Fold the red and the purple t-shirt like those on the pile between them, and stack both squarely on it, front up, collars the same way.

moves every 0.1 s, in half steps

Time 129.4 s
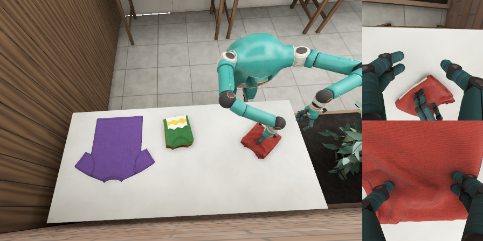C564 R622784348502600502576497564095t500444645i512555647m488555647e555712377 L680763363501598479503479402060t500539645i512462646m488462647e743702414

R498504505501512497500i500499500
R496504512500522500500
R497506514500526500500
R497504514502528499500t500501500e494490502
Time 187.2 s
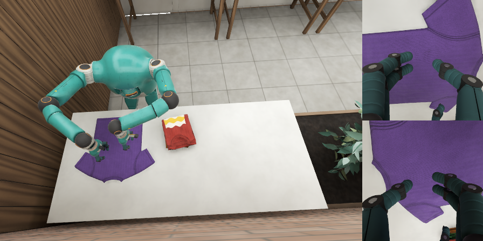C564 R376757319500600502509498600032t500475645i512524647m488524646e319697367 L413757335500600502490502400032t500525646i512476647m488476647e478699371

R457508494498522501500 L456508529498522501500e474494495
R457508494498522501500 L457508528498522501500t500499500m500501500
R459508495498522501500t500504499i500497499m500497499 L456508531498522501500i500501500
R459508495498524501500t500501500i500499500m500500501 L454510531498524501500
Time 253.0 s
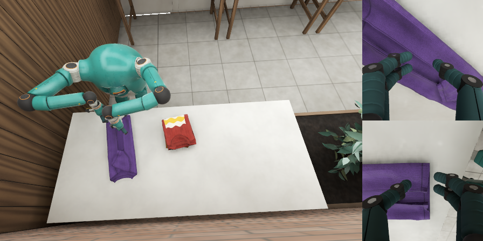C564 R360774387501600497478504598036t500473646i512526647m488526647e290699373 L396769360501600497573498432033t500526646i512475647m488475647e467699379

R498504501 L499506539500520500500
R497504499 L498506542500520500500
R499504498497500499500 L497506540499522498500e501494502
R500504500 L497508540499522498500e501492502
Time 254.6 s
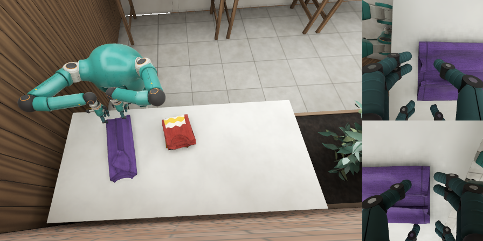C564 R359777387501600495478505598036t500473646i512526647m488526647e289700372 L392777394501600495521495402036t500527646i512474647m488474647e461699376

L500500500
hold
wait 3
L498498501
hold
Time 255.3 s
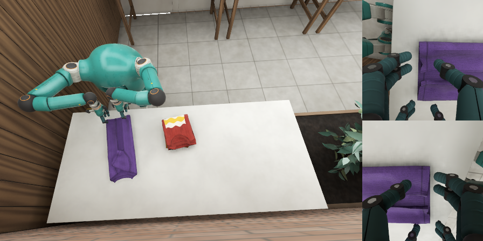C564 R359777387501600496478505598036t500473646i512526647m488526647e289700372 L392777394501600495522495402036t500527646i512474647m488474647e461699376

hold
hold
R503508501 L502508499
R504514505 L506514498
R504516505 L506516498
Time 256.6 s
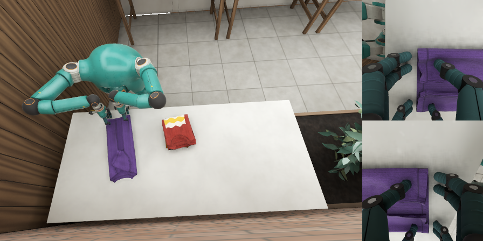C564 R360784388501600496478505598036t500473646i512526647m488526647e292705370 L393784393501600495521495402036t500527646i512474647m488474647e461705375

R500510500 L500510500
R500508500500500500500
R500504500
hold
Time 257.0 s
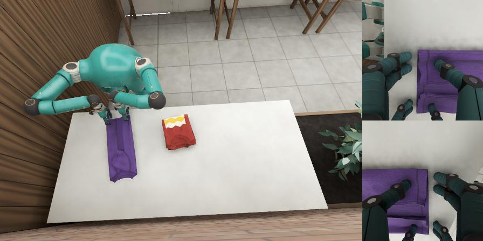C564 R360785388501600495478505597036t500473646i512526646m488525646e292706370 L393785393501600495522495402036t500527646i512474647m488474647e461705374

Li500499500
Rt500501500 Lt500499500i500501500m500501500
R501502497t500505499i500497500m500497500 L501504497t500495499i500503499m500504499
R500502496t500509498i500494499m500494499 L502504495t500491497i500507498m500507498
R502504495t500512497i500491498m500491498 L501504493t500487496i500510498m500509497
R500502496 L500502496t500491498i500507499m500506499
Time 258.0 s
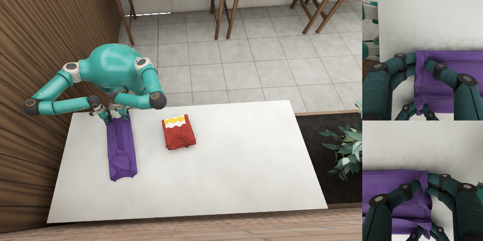C564 R361786387501600495478505597008t500489642i512514644m488513644e292707370 L394785392501600495521495402009t500512642i512486644m488486644e462706375

R500500496t500504499i500495499m500495499 L502502495t500495499i500505499m500505499
R500500496t500504499i500495499m500495499 L500502496t500495499i500505499m500505499
R500502496t500504499m500495499 L500500496
R500502496 L500500496t500496499i500504499m500505499
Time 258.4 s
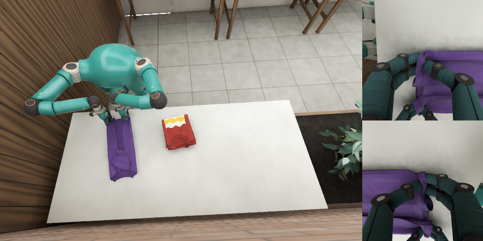C564 R361786386501600495478505597001t500492641i512509644m488510644e292707370 L394785391501600495522495402001t500508642i512490644m488490644e463706375

R502500495t500504499i500496499m500495499 L502502495t500496498i500504499
R501500493 L502502495m500505499
Rt500505499 L501502493t500495498i500505499
R500502496i500496499m500494498e503494501 Lt500495499
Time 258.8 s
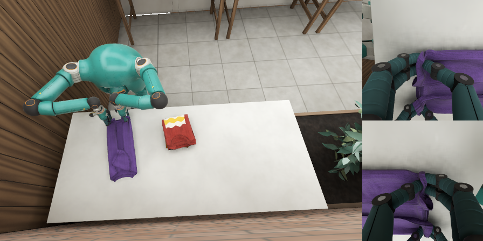C564 R361786385501600495478505597000t500492642i512509644m488510645e292707370 L394785390501600495521495402000t500508642i512491644m488492644e463706375

hold
Rt500506498i500495499 Lt500494498m500505499
Li500505499
Rm500493498 Li500506498
Ri500495498 Lt500494498m500506498
Rt500506497i500494498
Rt500507497 Lt500493497i500506498
Lm500506498
hold
R499500498 L499500498
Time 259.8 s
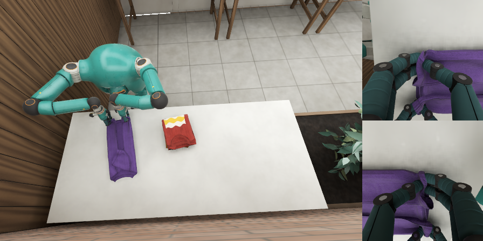C564 R361786384501600495478505597000t500493643i512508645m488509645e292706370 L394785389501600495522495402000t500508643i512491645m488492645e463706375

R499494498 L501496497
R501488497 L501490497
R500484496m500492497 L500484496i500506498m500506498
R500482496 L501480493
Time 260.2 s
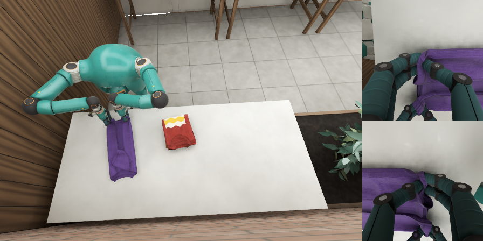C564 R361783384501600495478505597000t500493643i512508645m488509645e291705370 L394783389501600495521495402000t500508643i512492645m488493645e464705376

R501480493 L501478493t500493497i500506498m500506498
R501478493 L501478493e507480508
R503476490 L501478491t500492497
R503474490 L503474490
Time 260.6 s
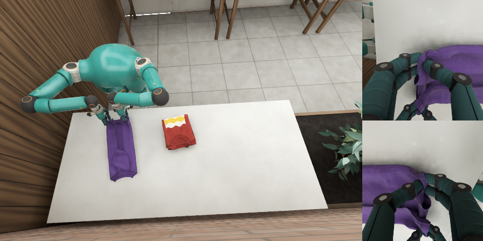C564 R362778382502600495478505597000t500493643i512508645m488509645e291702371 L395778387501600495521495402000t500508643i512492645m488493645e465701377

R502472488 L504472488m500506498
R503470486 L502470484i500507497
R503468481 L503468481m500507497
R504464477 L506466478t500492496
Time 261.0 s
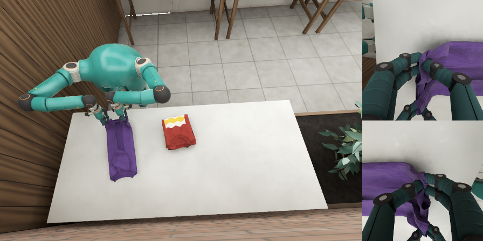C564 R363771378502600495478505597000t500493643i512508645m488509645e290699373 L396771383501600495522495402000t500507643i512492645m488493645e468698380

R505460474 L507462474
R505462476501500502500 L507464474
R505478485 L502476484
R502494495 L500492496
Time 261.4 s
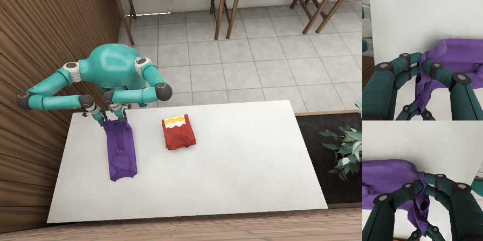C564 R364765374501600495478505597000t500493643i512508645m488509645e290696373 L396765379501600496522495402000t500507643i512492645m488493645e470696382

hold
hold
hold
R503482486e500486504 L505484485497500499500
R506466472 L507466469
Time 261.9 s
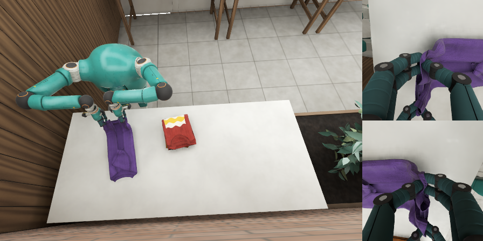C564 R364762372501600495478505597000t500493643i512508645m488509645e290695374 L397762377502600494521494402000t500507643i512492645m488493645e470695382

R507460465 L507460465
R507464465498500501500 L509464464
R507466465497500499500 L508464462498500501500e504488509
R507468463 L508468462497500499500e501486508
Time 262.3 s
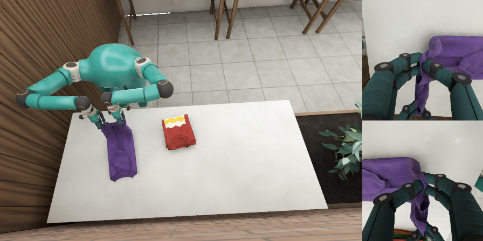C564 R366755364502600494478506597000t500493643i512508645m488509645e291693374 L399754369501600494521494403000t500507643i512492645m488493645e472693384

R508470462 L508472460497500499500e500490504
R508474462498500501500 L508474460
R509478459 L509478459
R509482458 L509480458497500499500
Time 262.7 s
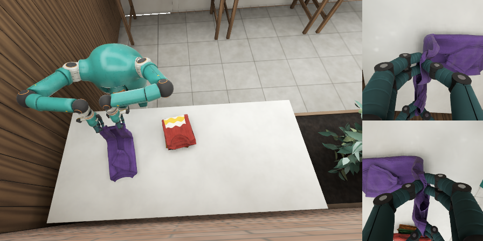C564 R368749355501600493478507597000t500493643i512508645m488509645e294692374 L401749360502600493521493403000t500507643i512492645m488493645e472691385

R509482458 L510480455
R509482458497500499500e518494497 L510482455
R508484456e520496496 L510486455
R510486455e522498495 L510486455497500499500
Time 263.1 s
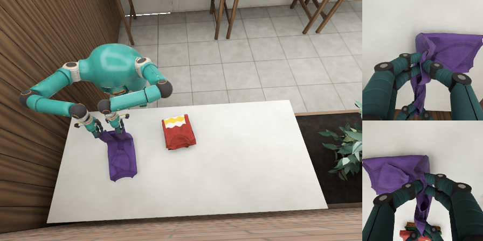C564 R370745345502600492478508597000t500493643i512508645m488509645e298691373 L403745350502600493521493403000t500507643i512492645m488493645e471692384

R510490455 L510490455
R510494455 L510494455
R510500455497500499500 L509500453498500501500e491500495
R510504455 L511504452496500500500
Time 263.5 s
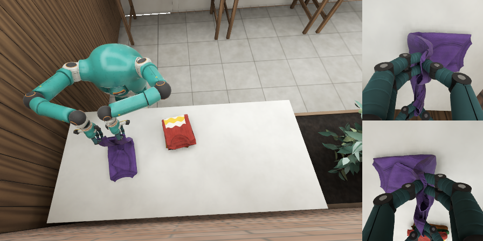C564 R372744335502600491478509597000t500493643i512508645m488509645e303692371 L405744340502600491521491403000t500507643i512492645m488493645e469693382

R509510453 L511506452
R511514452496500502500 L510512451497500499500
R511516452 L510516451497500499500
R510518455497500499500 L512518454496500500500
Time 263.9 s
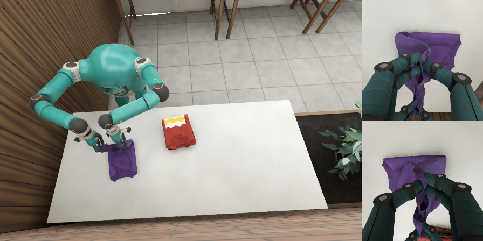C564 R374747324502599490478511597000t500493643i512508645m488509645e310696369 L407747329503599490521489403000t500507643i512492645m488493645e466695380

R509520458497502499500 L511518457
R509520458 L509520458497500499500
R508524462497500499500 L508524460497500499500
R507528465e522514495 L508526462496498500500
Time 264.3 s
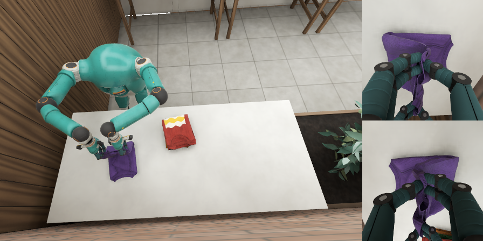C564 R376752316503599488479512597000t500493643i512508645m488509645e316700367 L409752320503599488521488403000t500507643i512492645m488493645e464699378

R507530465496500500500 L507530465e491512493
R508532467 L506532467497500499500
R507536469497500499500 L507534469497500499500
R508536471497500499500 L505536470
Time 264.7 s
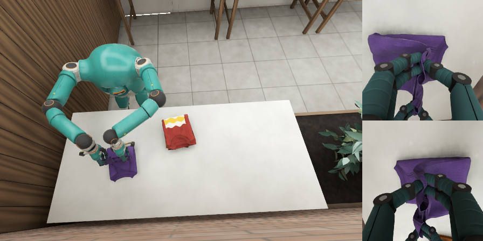C564 R378759308503599486479514597000t500493643i512508645m488509645e321704366 L411759313503599486522486403000t500507643i512492645m488493645e461702375

R505536476497500499500 L507536474497500499500
R504534479 L506534478496500500500
R503532481497500499500 L504532483
R504528483 L504528483
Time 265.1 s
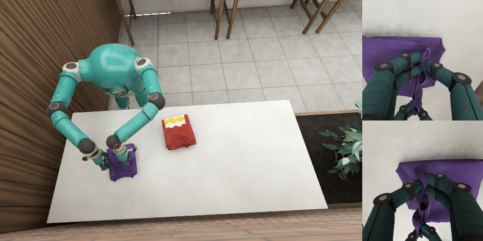C564 R379767304504599485479516596000t500493643i512508645m488509645e324709365 L412767309503599485521484404000t500507643i512492645m488493645e460707374

R503528486498500501500 L502526484
R504528488498500501500 L503526486497500499500
R503526486 L504526488
R504524488 L502526488
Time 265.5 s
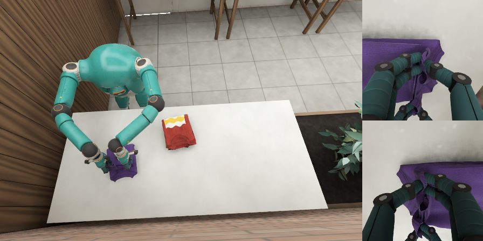C564 R380772301504599484479517596000t500493643i512508645m488509645e327713365 L413773306504599484521483404000t500507643i512492645m488493645e459710373

R503524490 L502524488e492506497
R501524491 L503522490
R500524496497500499500 L501522493
R501520497 L501522497
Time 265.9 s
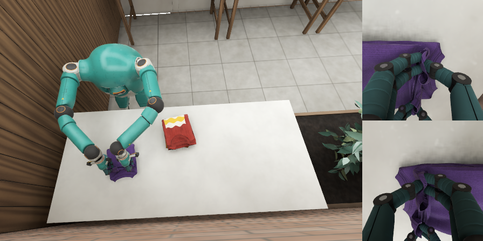C564 R380778299504598483479518596000t500493643i512508645m488509645e329717364 L413778304504599484521483404000t500507643i512492645m488493645e457712372

R499512498 L499512498
hold
R500500500m500493498 L500500500
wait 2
Rt500507497 L500500500498500501500t500492497
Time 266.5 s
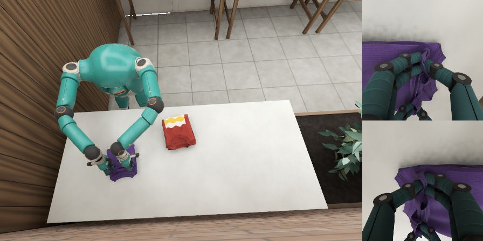C564 R380779299504598483479518596000t500492643i512508645m488508645e328718364 L413779304504599484521483404000t500507643i512492645m488493645e457713372

Rt500506498i500496499m500494498 Lt500496498i500504498m500503498
R502502499498500501500t500503499i500498500m500497499 L500502500497500499500t500503500i500498500m500497500
R501502497t500496501i500504501m500503500 Lt500508502i500494501m500493501
R499500498497500499500t500490502i500509501m500508501 Lt500511502i500491501m500490502
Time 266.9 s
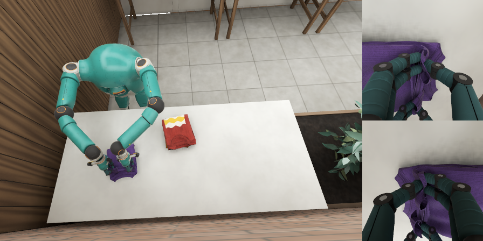C564 R380779299504598482479518596000t500491644i512508645m488509646e329718364 L413779304504598482521481404003t500510644i512490646m488491645e458713372

R499500498t500492502i500507501m500507501e496492500 L501500497497500499500t500509502m500493501
Rt500489501i500509501m500509501 Lt500508501i500492501m500492501
R501500497498500501500t500495500i500505500m500505500 L501500497t500504500i500495500m500495500
Rt500493500i500507500m500507500 L501500497498500501500t500505500i500494500m500494500
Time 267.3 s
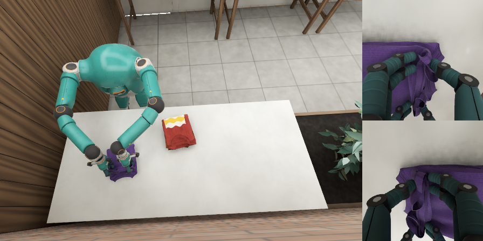C564 R380779298504598481479520596021t500480645i512518647m488518647e328717364 L413779303505598481521480404022t500521646i512481647m488481646e458713372

R501500497497500499500 L500500496
R501500493495500498500 L501500493496500500500
R502500488493500499500 L501500491493500499500
R503500486493500499500 L503498486493500499500
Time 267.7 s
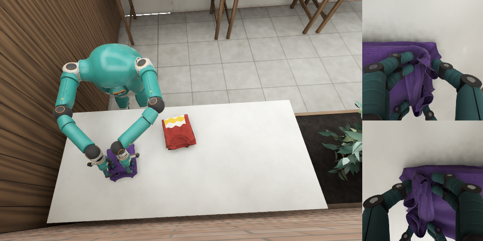C564 R380779297505597478479523595029t500476645i512522646m488523647e327717364 L413779302505597478521478405029t500524646i512477646m488478646e458713372

R506498483493500499500 L505498481493500499500
R504498479493500499500 L504498479493500499500
R503498481493500499500 L503498481492500497500
R503500481493500499500 L503498481493500499500
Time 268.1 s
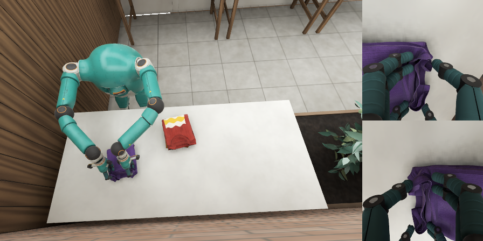C564 R381778292506596472479528594030t500476645i512523646m488523647e329717364 L414778297506596472521472406030t500524646i512477646m488478646e457713372

R503500481 L503498481496500500500
R504500483496500500500 L506500483495500498500
R504500483495500498500 L504500483495500498500
R504500483495500498500 L504500483496500500500
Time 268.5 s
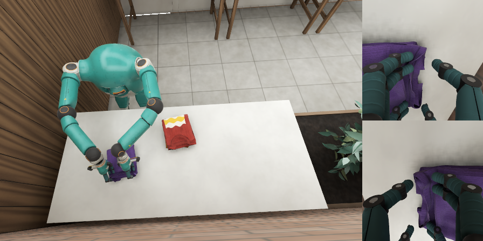C564 R382778288507595469480532592030t500476645i512523646m488523647e332719365 L415778293507595469520468408030t500524646i512477646m488478646e456714371

R503500486496500500500 L503500486496500500500
R504498490496500500500 L502498488496500500500
R501496493496500500500i500501500 L501498493496500500500t500501500m500499500
R500494496 L500494496
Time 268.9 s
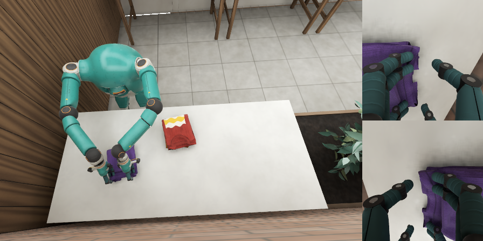C564 R383778286508594466480535591030t500476645i512523646m488523647e334719365 L416778291507594466520465409030t500524646i512477646m488477646e455714371

R499490498502500499500t500499500m500501500 L500490500502500499500i500499500m500499500
R501484502504500500500 L500482500
R501478502t500499500i500501500 L500478500503500501500t500501500i500499500m500499500
R501472502503500501500m500501500 L501472502503500501500
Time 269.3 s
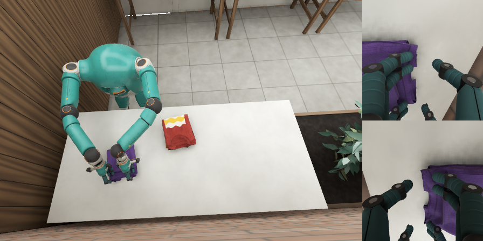C564 R383774286508594467480534592032t500475645i512524647m488524647e335718366 L416774291507594467520466408032t500525646i512476647m488476646e455713371

R498468501504500500500t500499500i500501500m500501500 L501468502504500500500t500501500i500499500m500499500
R501464502504500500500i500501500 L501464502504500500500m500499500e492480501
R499466503 L498464501503500501500e492478501
R499480503503500501500 L498478501
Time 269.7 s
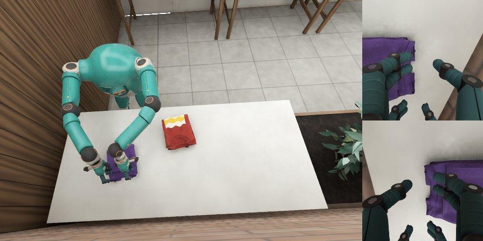C564 R383767286507595469480532593034t500474646i512525647m488525647e339715367 L416767291507595469520469407033t500526646i512475647m488475646e453709371

hold
R502500499 L500500500
hold
hold
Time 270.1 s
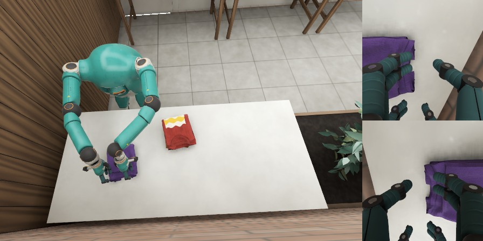C564 R383766286507595470479531593034t500474646i512525647m488525647e340715367 L416766291507595470520469407033t500526646i512475647m488475646e453709371

R500498506503500501500t500497500i500502500m500503500 L516490517503502501500t500502500i500498500m500498500
R503498512504500500500t500496500i500504500m500504500 L533482534t500503500i500497500m500497500
R503496514504500500500t500496500i500504500m500504500 L540478540501502502500
R503498514505500502500t500497500i500504500m500503500 L538480541503502501500t500503500i500497500m500497500
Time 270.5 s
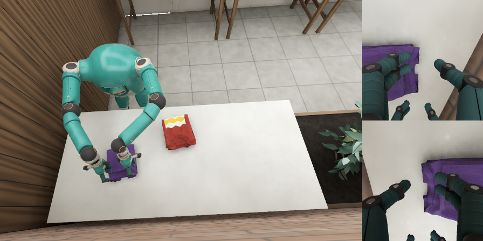C564 R383766288507596472479529594039t500471646i512527647m488528647e340714367 L420764296506595470520470407037t500528646i512473647m488473647e462706375

R503498514507500501500t500496500i500504500m500504500 L535480540503502501500
R504500516507500501500i500504500m500504500 L534482540503504503500t500502500i500497500m500497500
R504500516505500502500t500496500i500504500m500505500 L534482540i500498500m500498500
R505500517505500502500t500496500i500504500 L534484540503502501500t500503500i500497500m500497500e542482530
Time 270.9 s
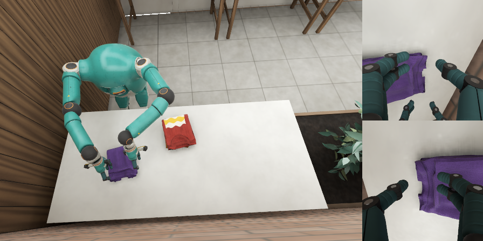C564 R384765291505597477479524595049t500467646i512532647m488532647e341714367 L429759306504596472518472406043t500531646i512470647m488470647e474704381

R504498516507500501500t500496500i500504500m500504500 L532484541503502501500t500502500i500498500m500498500
R504498516507500501500t500496500i500504500m500503500 L532486541503502501500t500503500i500497500m500497500
R507500517506500500500t500496500i500504500m500505500 L529488540503504503500i500498500m500498500
R505500517506500500500t500496500i500504500 L527490541t500503500i500498500m500498500
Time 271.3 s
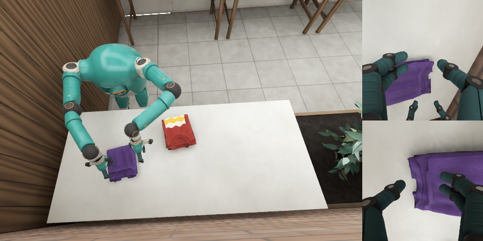C564 R385765295504598481479520596056t500463646i512536647m488536647e341713368 L435756314502596473517473405048t500533646i512468647m488468647e483701388

R503500518507500501500t500496500i500504500m500504500 L527490541503502501500i500498500m500498500
R505502517507500501500t500496500i500504500m500504500 L527490539504504498500t500503500i500497500m500497500
R508504519507500501500t500496500i500504500m500504500 L525492540t500502500i500498500m500498500
R508504519507500501500t500496500i500504500m500504500 L524492542502504499500t500502500i500497500m500497500
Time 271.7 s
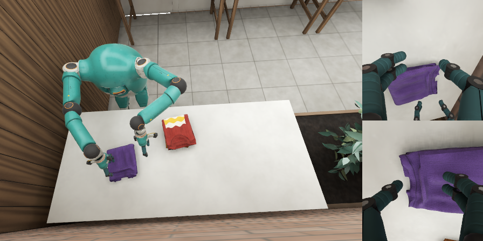C564 R386766299503599487479514597067t500457646i512541647m488541647e341713368 L441754324501597475514475404054t500536646i512465647m488465646e490700395

R508504519507500501500t500496500i500504500m500504500 L524492542502504499500i500498500m500498500
R508506520507500501500t500496500i500504500m500504500 L525494541502504499500t500503500i500497500m500497500
R508508520507500501500t500497500i500504500m500504500 L523494540504504498500t500502500i500498500
R508508519507500501500t500496500i500504500m500504500 L523494540504504498500t500503500i500497500m500497500e522492534
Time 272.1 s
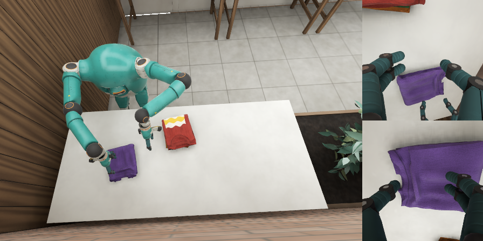C564 R388767303502600491478509597075t500453646i512545647m488545647e342714368 L446752332501597476512476404058t500538646i512463647m488463646e496700402

R508510520507500501500 L521494541502504499500i500498500m500498500e521490537
R506510521507500501500t500496500i500504500m500504500 L522494543502504499500t500503500i500497500m500498500
R506512521507500501500e502496499 L521494541502504499500t500502500i500498500m500498500
R508512520507500501500t500497500i500503500m500503500e504500500 L518494540502504499500t500502500i500498500m500497500
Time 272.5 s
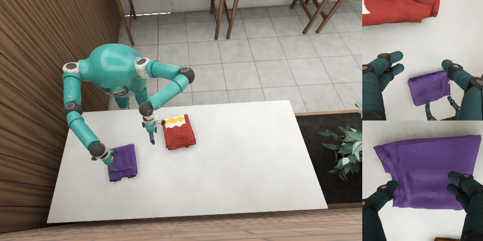C564 R390769308501600497479503598084t500449646i512550647m488550647e342714368 L451751342501597477508477403064t500541646i512460647m488460646e501699411

R511512521507500501500t500497500i500503500m500503500e505502502 L517496543502504499500i500498500m500498500
R512514523507500501500t500497500i500503500m500503500e504504500 L517498543504504498500t500503500i500497500m500497500
R512512523507500501500t500497500i500504500m500504500e503506501 L517498543504504498500t500502500i500498500m500498500
R509514522507500501500 L516500539
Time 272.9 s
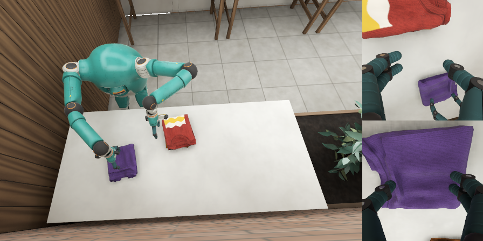C564 R392772313500600502479498598090t500446646i512553647m488553647e343715368 L455750352501598479505479402069t500543646i512458647m488458646e505699419

R505508513t500498500 L510500524500502500500
hold
L500500500
hold
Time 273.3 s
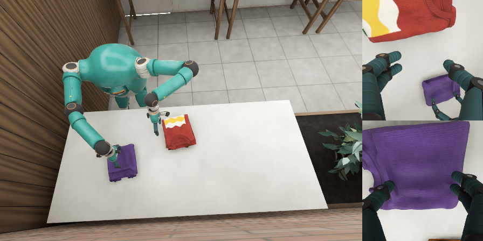C564 R393773315500600504479496598094t500444646i512555647m488555647e343716368 L456750355501598479504479402069t500544646i512458647m488457646e506699422

R500500500
R501510502
R503522501
R503526501
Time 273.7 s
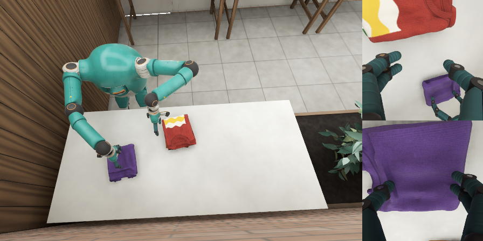C564 R393775315500600504479496598094t500444646i512555647m488555647e343717368 L456750355501598479504479402069t500544646i512458647m488457646e506699422

R501524502
R501522502
R500518500
R502516499
